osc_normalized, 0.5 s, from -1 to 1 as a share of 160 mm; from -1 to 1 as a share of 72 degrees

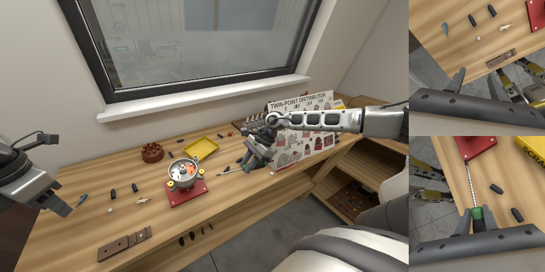R 360 -344 72, -3 46 -89, 97 -20 -14, 27. L 400 200 188, 0 0 -100, -68 -73 0, 50. Base. Head -27 38. Camera 117 -39 506, 71 -35 -61, -45 -89 0

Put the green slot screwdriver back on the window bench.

[-0.015, -0.058, -0.256, -0.033, -0.096, 0.157, 1.00, 0.000, 0.000, 0.000, 0.000, 0.000, 0.000, 0.09, 0.000, 0.000, 0.000, 0.000, 0.000]
